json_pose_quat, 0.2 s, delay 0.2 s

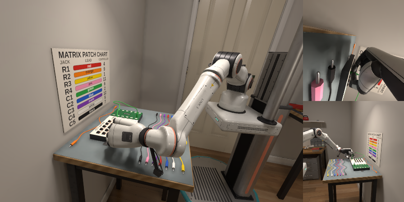R 712 324 43, 24 -88 -41, 97 24 6, 0, tips 21 50 155, 26 73 158, 9 65 89, -14 62 79, -31 60 72. Base. Camera 587 861 413, 0 -94 -34, -100 -3 9
{"arm": {"position": [0.712, 0.324, 0.043], "rotation": [0.442, 0.531, 0.651, -0.313], "gripper": 0.000, "thumb": [0.021, 0.050, 0.155], "index": [0.026, 0.073, 0.158], "middle": [0.009, 0.065, 0.089], "ring": [-0.014, 0.062, 0.079], "little": [-0.031, 0.060, 0.072]}, "base": [0.000, 0.000, 0.000]}

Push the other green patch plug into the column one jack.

{"arm": {"position": [0.712, 0.324, 0.041], "rotation": [0.440, 0.536, 0.649, -0.312], "thumb": [0.020, 0.048, 0.155], "index": [0.026, 0.075, 0.159]}}
